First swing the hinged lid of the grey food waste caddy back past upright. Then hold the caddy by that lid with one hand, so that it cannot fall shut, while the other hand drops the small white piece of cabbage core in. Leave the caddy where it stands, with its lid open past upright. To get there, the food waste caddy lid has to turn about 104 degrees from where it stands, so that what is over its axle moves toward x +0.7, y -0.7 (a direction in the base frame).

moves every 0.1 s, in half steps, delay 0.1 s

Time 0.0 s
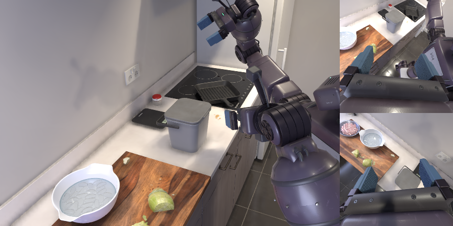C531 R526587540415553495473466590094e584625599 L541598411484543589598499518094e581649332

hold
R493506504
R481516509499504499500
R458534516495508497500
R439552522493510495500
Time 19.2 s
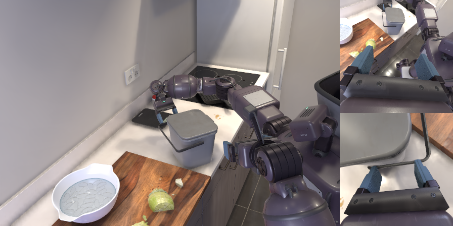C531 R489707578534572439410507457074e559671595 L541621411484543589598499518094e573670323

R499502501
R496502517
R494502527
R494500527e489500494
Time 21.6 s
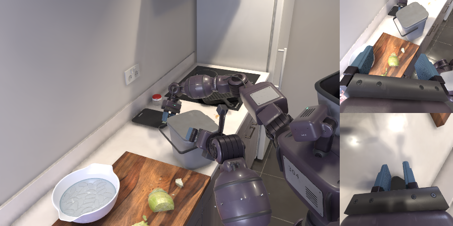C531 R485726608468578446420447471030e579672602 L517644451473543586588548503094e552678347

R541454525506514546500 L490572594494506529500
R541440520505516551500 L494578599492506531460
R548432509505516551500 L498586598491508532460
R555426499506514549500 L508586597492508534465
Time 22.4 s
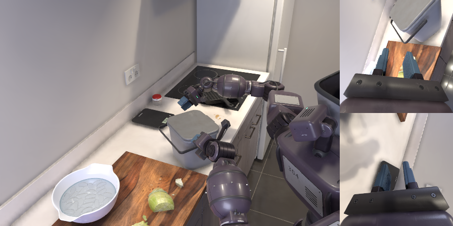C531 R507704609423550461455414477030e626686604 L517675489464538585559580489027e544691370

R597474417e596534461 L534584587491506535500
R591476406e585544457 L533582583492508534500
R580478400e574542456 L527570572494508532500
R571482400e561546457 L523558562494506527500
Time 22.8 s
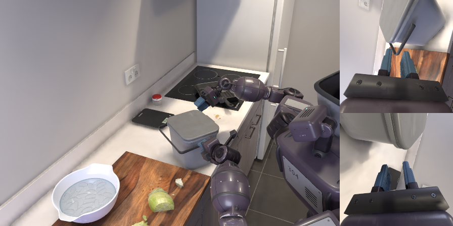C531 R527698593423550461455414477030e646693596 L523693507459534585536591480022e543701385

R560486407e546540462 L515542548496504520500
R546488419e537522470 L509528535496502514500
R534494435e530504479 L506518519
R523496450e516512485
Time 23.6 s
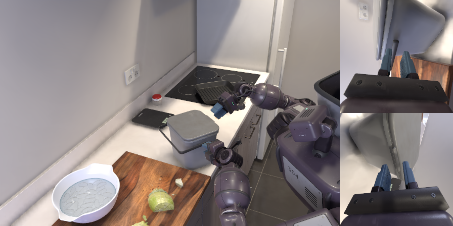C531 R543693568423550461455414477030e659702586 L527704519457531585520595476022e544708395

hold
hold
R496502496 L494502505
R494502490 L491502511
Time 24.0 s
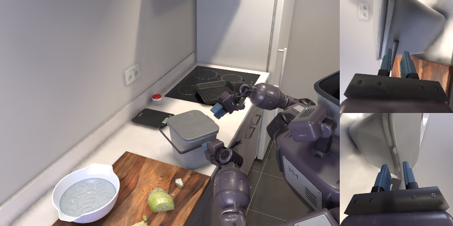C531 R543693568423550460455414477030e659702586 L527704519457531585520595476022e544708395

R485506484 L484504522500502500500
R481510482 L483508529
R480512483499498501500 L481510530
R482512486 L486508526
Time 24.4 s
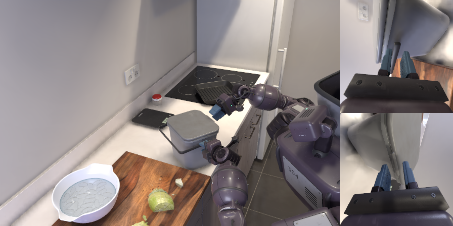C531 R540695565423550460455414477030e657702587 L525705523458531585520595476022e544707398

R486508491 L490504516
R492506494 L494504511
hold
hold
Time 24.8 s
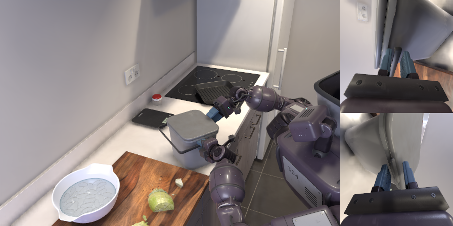C531 R538696563423550459456413477030e654702589 L522706526458531585520595476022e544707402

R499500501
R500500500500500500470 L501502501500500500477
hold
hold
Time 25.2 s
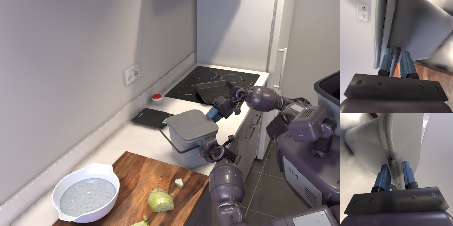C531 R537697563423550459456413477030e654702589 L522706527458530585520595476022e544707402

L500500500
R499500501 L500502500499500499500
hold
hold
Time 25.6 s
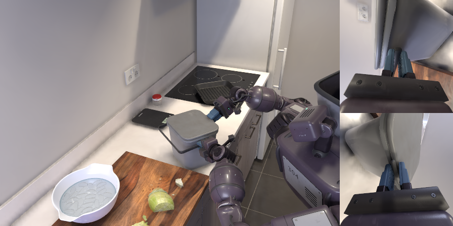C531 R537696563423549459456413477015e654703589 L522706527457531585519595475013e544706402

hold
L500506500
R500498500500500497500 L500510500
R497494500502500496500 L500516500
R497490500502502493500 L500522500
R497484500504502489500 L499526501
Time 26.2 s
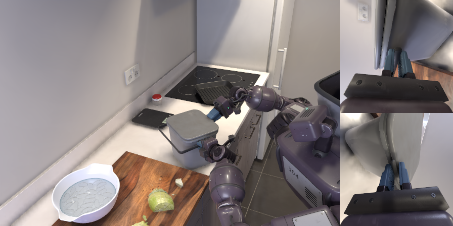C531 R537696562424550459456414476015e654702589 L522706527457530585519595476013e545707402

R496478501505502485500e482460522 L499528501
R493478501507502483500e470468524 L497530503
R492474499505502482500e462480526
R492474499507502483500e457486524 L497526503
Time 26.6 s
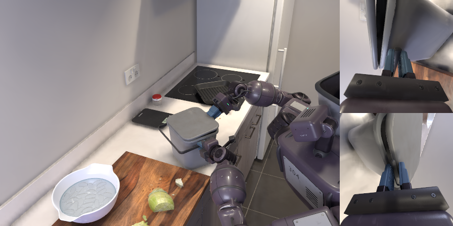C531 R537692562428558462449419472015e650695593 L523706526457528586518596478013e545709402

R492480499505502485500e462488520 L497520503
R492486499504502489510e469488514 L497512503
R492492499501502492505e482484510 L497508503
R493496498 L499504501
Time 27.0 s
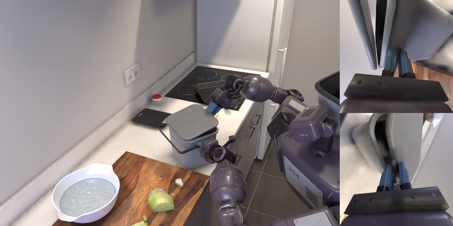C531 R537687562434566465441425469015e643693597 L523706527457529586518596477013e545708402

R492498497500500497500 L499502501
R493498498 L499502501497500497512
R492498497
R493500495500502500506
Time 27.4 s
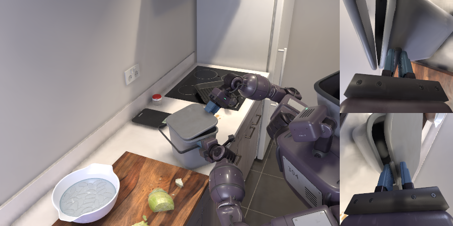C531 R535687562435568465440427468020e641691598 L522706527458531585519595476013e544707402

hold
R499500499500500500500
R500500500
hold
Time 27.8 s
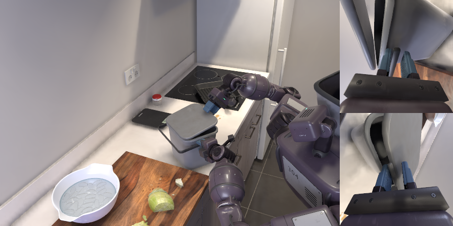C531 R534686561435568466440427469026e640690599 L522706527458531585520595475025e544706402

hold
hold
R486496505503502497503
R471488510505504493500e459486517 L502500496
R467472505508506488500e436476524 L507496483
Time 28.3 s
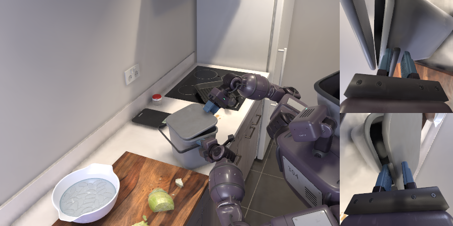C531 R533686562436569467439428468027e637688600 L522706527458531585520595475025e544706402

R472456495511508485500e429462525 L510492469500498497500
R470440487515508481500e406448527 L501492456504492486500
R464430481518508478496e389432523 L487498452505482472500
R450428477521510476500e369426515 L470506454507476459500
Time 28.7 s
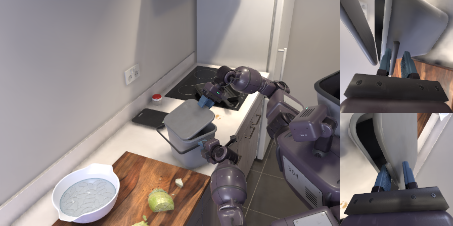C531 R527676561443579476429438466029e619679605 L524704520457533584527594477025e545708396

R442430474523510474500e364416503 L463510461506472452500
R437436471526506475500e366406488 L461514465506470449500
R431444467528504475500 L459514469509468450527
R427454463528504475500 L459518469509468450500
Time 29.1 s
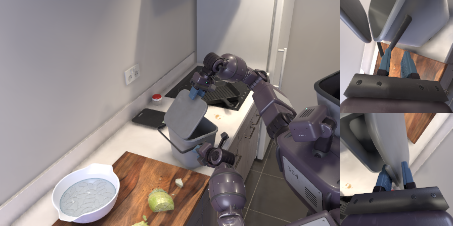C531 R517663557455589491419455462025e598665605 L517706513453543577555582488025e546711395

R422462460530502476496 L458518470506468449500
R419472460530498476500 L458520470506470449500
R419482462528496478500 L461520473507470451500
R422492463525496477500 L461524473507468451500
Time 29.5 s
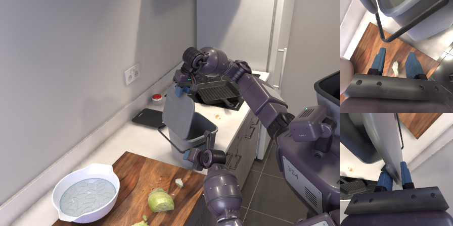C531 R501655549471595511413479456021e572650596 L509710507454555570582557508052e548716396

R429500464524494479500 L462524475506468449500
R442506471519494483500e440468444 L465526478507470451500
R455506479516494488494e456472453 L469528480509470452500
R468504485512496492500e471476464 L475528484505474458500
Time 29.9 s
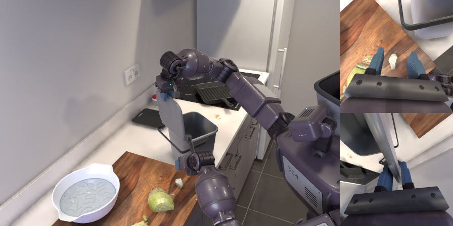C531 R486654542486595527413500451021e554642583 L501715502462567564592525530052e549718398

R478506490507496493500e482486476 L481528487505480466500
R488504495 L485524492503488479500
R496502498501500499494 L493522495501494492500
R500500500500500500500 L497512500
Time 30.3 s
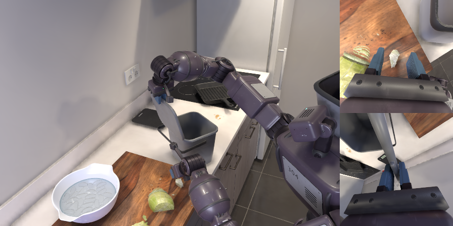C531 R481655540489594532414508449015e550639577 L496720499470573561590500544052e550720401

hold
L500502500500500500500
hold
L500502500500500500496
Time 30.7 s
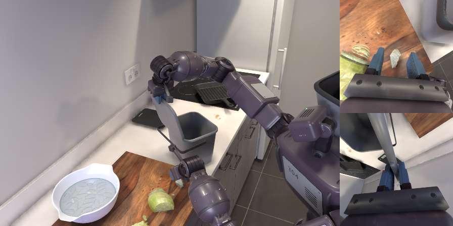C531 R481655540490594532414508449014e550638577 L496722499470573561589500545052e550721401

L498510504500504500500
L498520510500508500500
L499532514500516500496
L498542515500520500500
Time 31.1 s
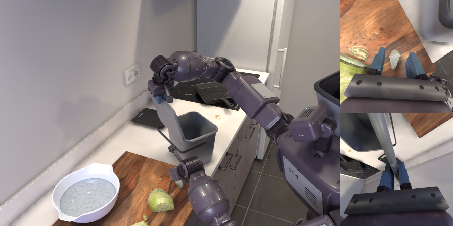C531 R481655540490594532414508449014e550639577 L496726500473573562592500540045e551721402

L498542513500516500500
L498536510
L498526504
L499516501
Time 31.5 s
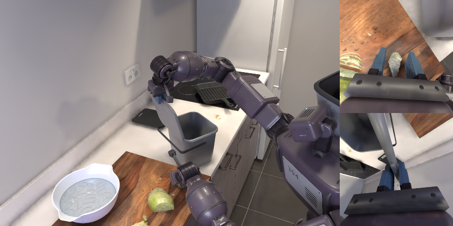C531 R481655540490594532414508449014e550639577 L496733502478573564594500533045e551723403

L499508501
hold
hold
L501500499500502500496
hold
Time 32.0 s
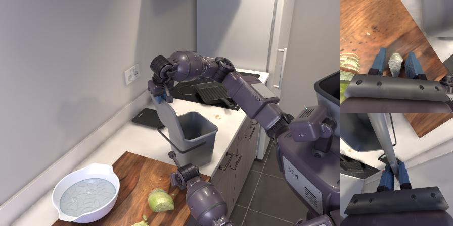C531 R481655540490594532414508449014e550639577 L495734503478573564594500533045e552724403

hold
hold
L499500501500500500496
hold
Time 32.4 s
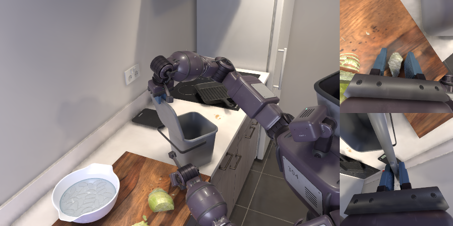C531 R481655540490594532414508449014e550639577 L496734502478573564595500532037e552724403

L500500500500500500496
hold
L500500500500498500496
hold
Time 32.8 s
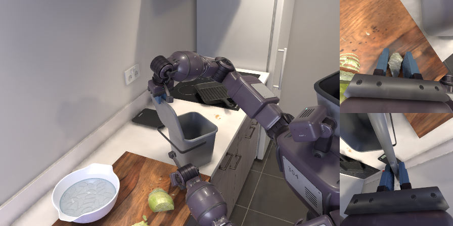C531 R481655540490594532414508449014e550639577 L496734503478573564595500532033e552724403

L500500500500500500496
hold
L499498499500500500496
L500492500
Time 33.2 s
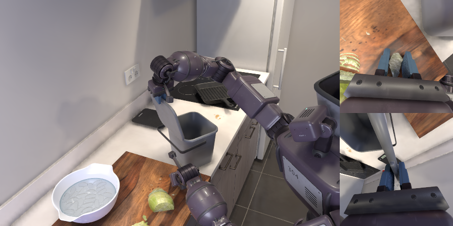C531 R481655540490594532414508449014e550639577 L495734503478573564595500533029e552724403

L500484500
L502470496
L501458492
L504450486e493484493
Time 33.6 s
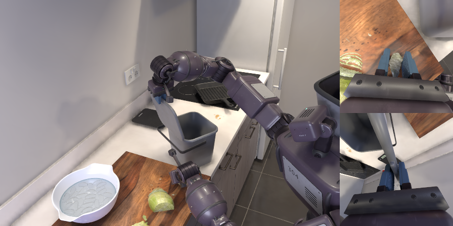C531 R481655540490594532414508449014e550639577 L496730502478573564594500533029e551722403

L507450483
L507460483
L502474487
L500490494
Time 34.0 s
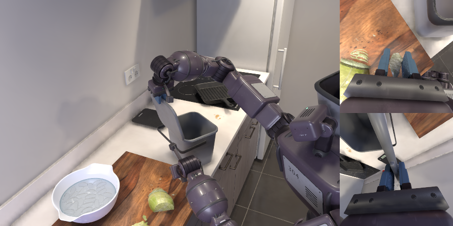C531 R481655540490594532414508449014e550638577 L497720499478573564594500533029e549719400

hold
hold
L500500500
hold
Le488480484
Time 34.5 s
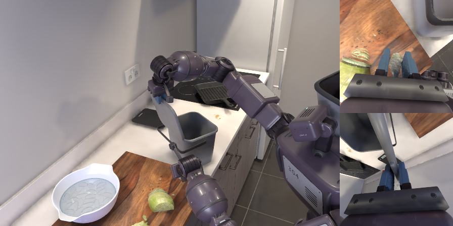C531 R481655540490594532414508449014e550638577 L497720498478573564594500533029e549719400

Le478456469
Le474440462
L503500500e475436466
Le476434470
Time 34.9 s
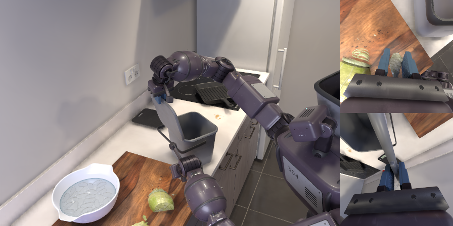C531 R481655540490594532414508449014e550638577 L497720499477573564594500533029e545708394

Le480432475
Le483430481
L501496499e487436485
L506486498e491456490
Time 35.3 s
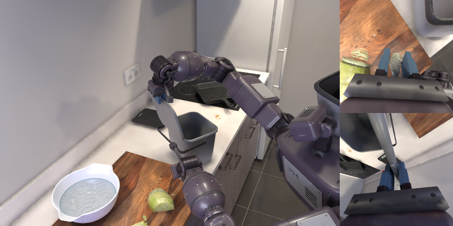C531 R481655540490594532414508449014e550638577 L497720498477573564594500533029e541694389

L513468497503502500500
L523444499511500504500
L532424503521498506500
L540410512528498510500
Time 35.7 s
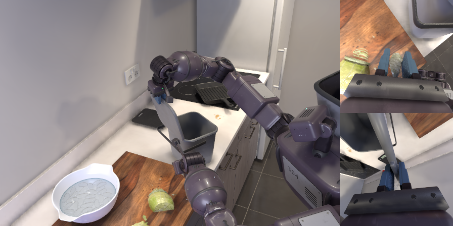C531 R481655540490594532414508449014e550638577 L500711498476569568594500533029e541691387

L545406521531498510500
L549408537531498510500
L548416554531498510500
L544432574532498512500
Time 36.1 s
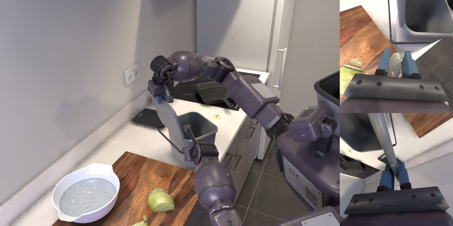C531 R481655540490594532414508449014e550638577 L510693504471552580594500534029e541690384

L538450589532498512500
L528468598532498512500
L518482599531498510500
L510496593528498510500
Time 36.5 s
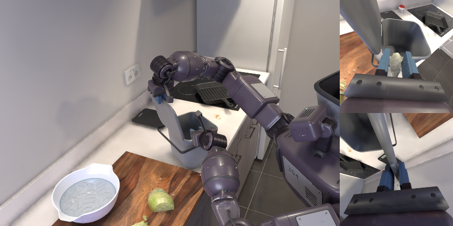C531 R481655540490594532414508449014e550638577 L517683522466530589594500535029e541695397

L505506581521498508500e521540575
L502512565512498505500e512506556
L500512551e502482538
L499510535e498478525
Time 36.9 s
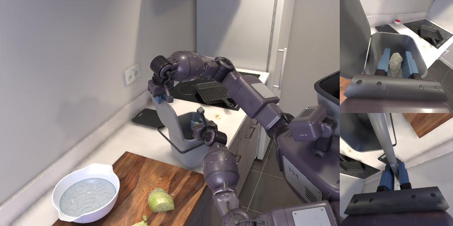C531 R481655540490594532414508449014e550638577 L518684538464517592593500536029e544702412

L497508521500500500525e498484515
L498504510
hold
hold
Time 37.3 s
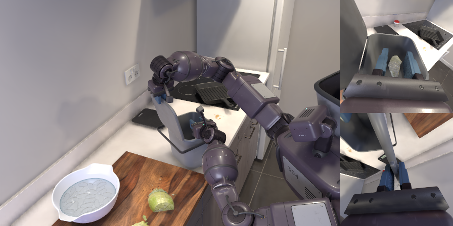C531 R481655540490594532414508449014e550638577 L518685542464517592593500536043e544699416

hold
hold
hold
hold
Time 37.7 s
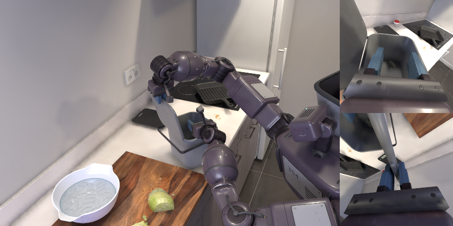C531 R481655540490594532414508449014e550638577 L518685542464517592593500536054e544699416

R500502500499500501528
hold
hold
hold
R500500500
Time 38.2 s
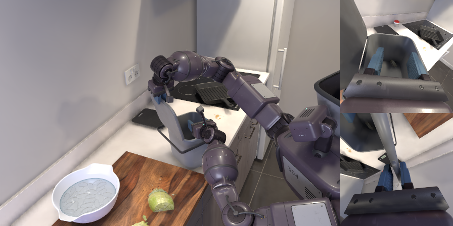C531 R481655540490594532414508449027e550639577 L518686542464517592593500536054e544699416

hold
L502498496
L505494485
R500494497 L509490468
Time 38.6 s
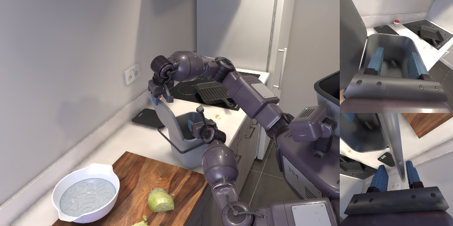C531 R482655540489594531414507449042e550639577 L518685542464517592593500536054e544699416

R502480493 L515482447
R503466495 L518478430499498499500e491500439
R505458509e510474494 L519478425493494495500e490492437
R508456527e524470500 L514482426489488494500e492486443
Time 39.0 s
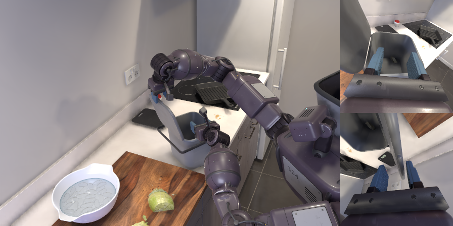C531 R482652539489594531414507449042e550637576 L521682532464517592593500537054e543700407

R512468556494508502500e533488519 L512484426484482490500e492478448
R514488576486518505500e535514536 L508484421480478486500e492466451
R512512577477530507500 L505486421477476486500e490458455
R509520564473538508500 L502488421475474484500e493454458
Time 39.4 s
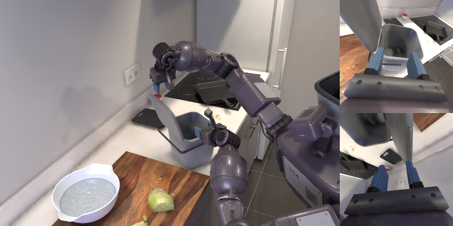C531 R484645548490595528411504454042e555635579 L523678516455529585588498547054e541696396

R508526552470542511500 L501488416475474484500e494452460
R510528547470542511500 L501486416475474484500e497450460
R507536547468542509500 L499490426480476486500e498456464
R503540546468542509500 L498492438481480487500e499462472
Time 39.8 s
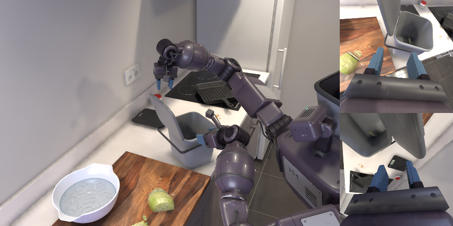C531 R486650560488599510402490481042e561645588 L524675499445547569578498563054e540686387

R503544543467542511500 L497494452486484491500
R503546540468540512500 L498494467489490494500
R503548540468540512500 L500498484495494497500
R503550537468542509500
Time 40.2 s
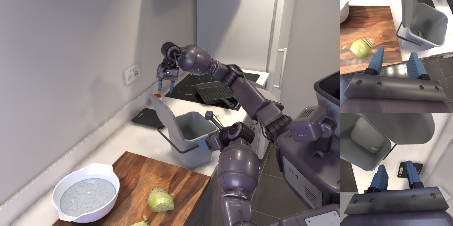C531 R487659569481598492402482513042e567657596 L524674489442557558570500571054e540681382

R504552534468542509500
R504552531470540511500
R507552529468540512500
R511552525467542511500
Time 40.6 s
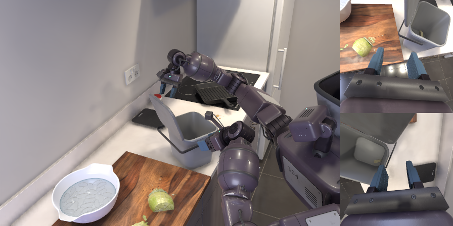C531 R487670576469593478412482545042e575671601 L523674488441558557569500572054e540680382

R516552521468542509500e552576513
R522550516468540509500e557574511
R528544507470540511500
R533536498471538510500
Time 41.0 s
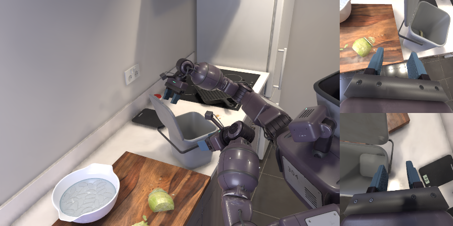C531 R490680580455583468431490572042e585687604 L523674488441558557569500572054e540680382

R536528489477530507500
R538520482484520506500
R535512482491510502500
R529508485
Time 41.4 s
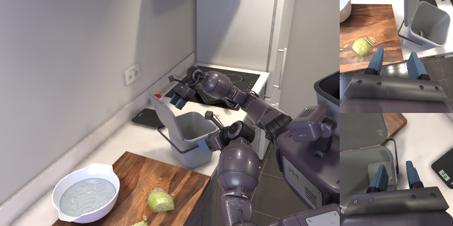C531 R498687578442574466450500586042e597701603 L523674488441558557569500572054e540680382

R516504491
hold
hold
R500500500
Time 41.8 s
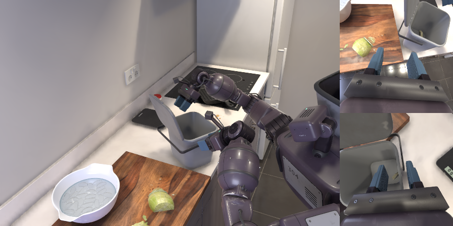C531 R501687576442574466450501587042e599702603 L523674488441558557569500572054e540680382

R500502500500500500486
R500508500
R499518501
R499530501
R497542503
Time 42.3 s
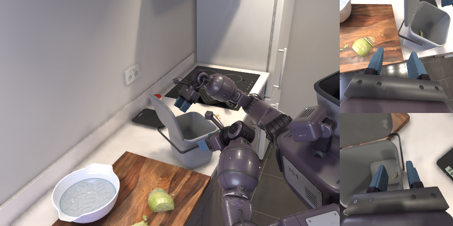C531 R501689577442574466450501587042e599703603 L523674488441558557569500572054e540680382

R497542503503500500500
R499538501
R500526500
R500518500
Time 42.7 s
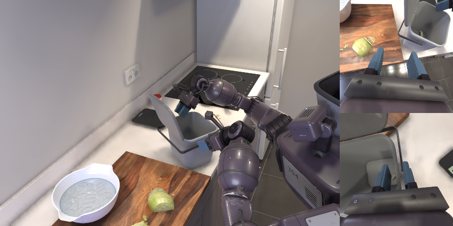C531 R501697577442574467450500587028e602707602 L523674488441558557569500572054e540680382

R500508500
hold
hold
R500500500500500500472
hold
